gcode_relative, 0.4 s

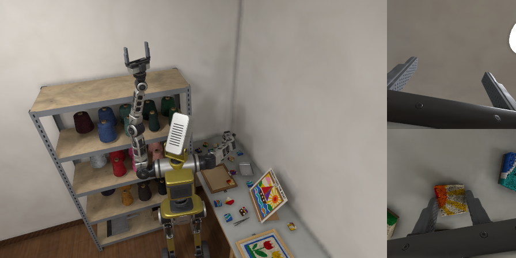R 547 -538 25, 15 -18 -97, -75 -67 0, 46. L 111 142 1155, -8 -5 100, -58 81 -1, 110. Base. Camera -1085 62 1473, 81 -13 -58, -18 -98 -3

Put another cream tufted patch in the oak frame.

T1 G91 G1 X-1.0 Y0.3 Z28.1 A0.0 B0.0 C0.5 S40.5
